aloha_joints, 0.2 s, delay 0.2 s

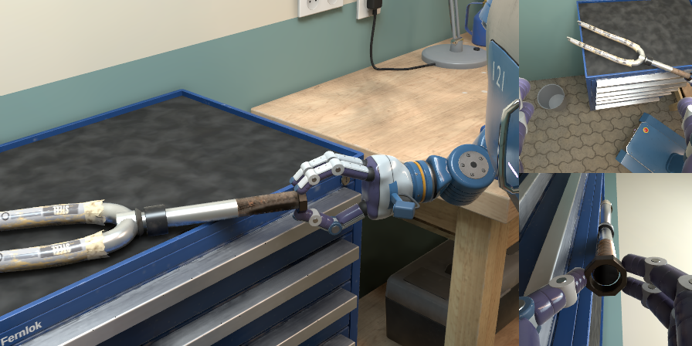R joints 115 133 141 72 -30 128, 364 -239 988, 97 23 -3, 1 6 100, 28, tips 0 -24 145, 12 22 146, -12 21 146. L joints 172 15 79 24 -72 26, 571 194 1417, 35 -58 -74, -83 -56 4, 126, tips 0 75 145, 12 -74 147, -12 -74 147. Torso joints 791. Camera 400 717 1474, 2 -91 -42, -100 -2 -2
[2.999, 0.255, 1.382, 0.419, -1.260, 0.457, 1.00, 0.000, 0.075, 0.145, 0.012, -0.074, 0.147, -0.012, -0.074, 0.147, 2.004, 2.325, 2.466, 1.255, -0.530, 2.234, 0.22, 0.000, -0.024, 0.145, 0.012, 0.022, 0.146, -0.012, 0.021, 0.146, 0.791]

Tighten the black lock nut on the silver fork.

[2.998, 0.255, 1.382, 0.419, -1.260, 0.457, 1.00, 0.000, 0.075, 0.145, 0.012, -0.074, 0.147, -0.012, -0.074, 0.147, 2.017, 2.365, 2.458, 1.221, -0.500, 2.886, 0.12, 0.000, -0.023, 0.145, 0.012, 0.021, 0.146, -0.012, 0.020, 0.146, 0.791]
